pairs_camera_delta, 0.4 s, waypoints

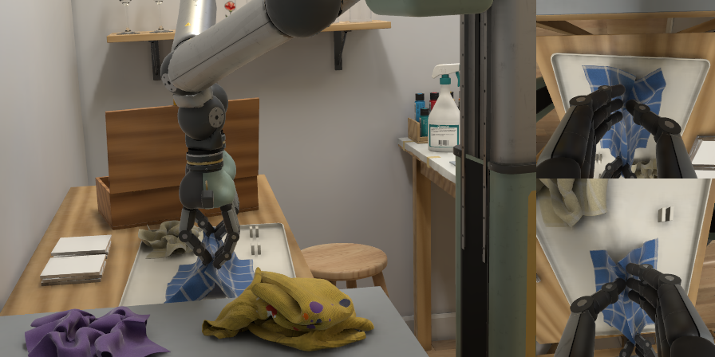R -100 91 1576, 4 98 21, 100 -4 0, 0, tips 0 -8 144, 23 10 147, 0 8 146, -23 10 147. L -94 127 1417, 6 98 21, -100 6 0, 3, tips 0 9 144, 23 -10 147, 0 -11 147, -23 -10 147. Base. Camera 511, -5 -98 -22

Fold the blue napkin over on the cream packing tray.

R: position x=+9 y=-30 z=-7 thumb thumb_x=+0 thumb_y=+2 thumb_z=-1 index index_x=+0 index_y=+0 index_z=-1 middle middle_x=+0 middle_y=-5 middle_z=-2 ring ring_x=+0 ring_y=+1 ring_z=+0 | L: position x=+9 y=-30 z=-7 rotation rx=+0.2 ry=+0.2 rz=-0.8 grip=-2 thumb thumb_x=+0 thumb_y=-3 thumb_z=-1 index index_x=+0 index_y=+0 index_z=+0 middle middle_x=+0 middle_y=+7 middle_z=-3 ring ring_x=+0 ring_y=+0 ring_z=+0 | base forward=+0 left=+0 turn_left=+0.0
